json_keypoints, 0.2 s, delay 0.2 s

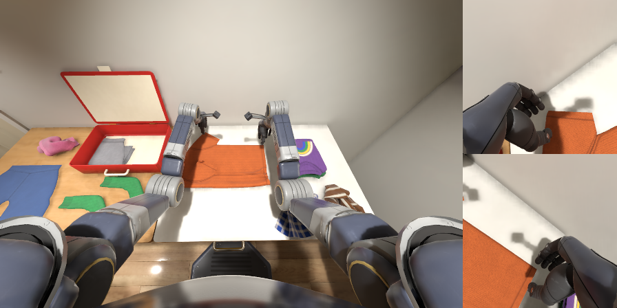R 622 -153 834, -26 0 -97, 97 0 -26, 35, tips 15 22 124, 21 72 125, 4 72 126, -12 72 122, -28 74 109. L 696 148 834, 0 0 -100, -100 0 0, 35, tips 15 -22 124, 21 -72 126, 3 -72 126, -12 -72 122, -27 -74 110. Base. Head 0 54. Camera 107 0 1430, 58 0 -82, 0 -100 0
{"right": {"points": [653.1, -152.3, 949.5, 595.7, -152.7, 840.6, 648.5, -152.7, 826.5], "thumb": [15.0, 21.9, 124.2], "index": [21.1, 71.6, 125.2], "middle": [4.2, 71.5, 125.6], "ring": [-12.5, 72.2, 121.6], "little": [-27.6, 74.2, 109.2]}, "left": {"points": [695.4, 147.7, 953.7, 668.3, 147.6, 833.7, 723.1, 147.9, 833.8], "thumb": [15.4, -22.0, 124.1], "index": [20.9, -71.8, 125.6], "middle": [3.5, -71.8, 125.6], "ring": [-12.4, -72.1, 121.9], "little": [-27.1, -73.8, 109.6]}, "base": [0.0, 0.0, 0.000], "head": [0.001, 0.950]}

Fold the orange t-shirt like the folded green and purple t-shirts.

{"right": {"points": [629.7, -151.9, 929.9, 588.6, -152.3, 813.9, 642.8, -152.4, 807.6], "thumb": [14.9, 22.0, 124.2], "index": [21.1, 72.3, 125.2], "middle": [4.1, 71.5, 125.6], "little": [-27.2, 73.7, 108.7]}, "left": {"points": [699.6, 147.9, 931.0, 672.5, 147.8, 810.9, 727.3, 148.1, 811.1], "thumb": [15.4, -21.9, 124.1], "index": [20.9, -71.8, 125.5], "middle": [3.5, -71.9, 125.6], "ring": [-12.4, -72.2, 121.9], "little": [-27.7, -73.3, 109.2]}, "head": [0.003, 0.950]}
